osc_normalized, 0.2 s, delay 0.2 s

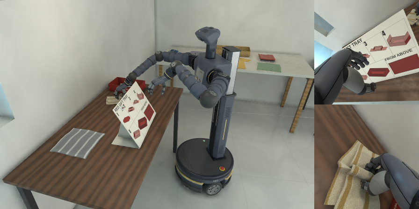R 699 -316 798, 7 -1 -100, 99 -8 7, 21, tips 16 34 122, 21 68 125, 4 72 124, -13 68 122, -28 69 109. L 479 157 1055, 10 -2 -99, -97 23 -10, 52, tips 15 -13 124, 21 -80 125, 4 -80 126, -13 -81 122, -27 -83 110. Base. Camera 753 1405 1703, -19 -85 -50, -97 22 -1

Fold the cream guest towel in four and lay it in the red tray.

[0.000, 0.000, 0.000, 0.000, 0.000, 0.000, -0.11, 0.003, -0.034, -0.001, 0.000, 0.025, -0.002, 0.000, 0.010, -0.001, 0.000, 0.012, 0.000, -0.001, 0.013, 0.000, 0.000, 0.000, 0.000, 0.000, 0.000, 0.000, -0.09, 0.000, 0.000, 0.000, 0.000, 0.000, 0.000, 0.000, 0.000, 0.000, 0.000, 0.000, 0.000, 0.000, 0.000, 0.000, 0.000, 0.000, 0.000]
